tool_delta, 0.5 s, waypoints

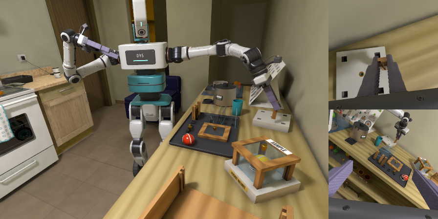R -290 74 992, 91 39 -15, -2 -33 -95, 128. L 500 326 735, 43 85 -30, -58 0 -82, 15. Base. Camera 446, -2 39 92, 100 6 0

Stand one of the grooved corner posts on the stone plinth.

R500500500 L525479536499501502485 B500500500
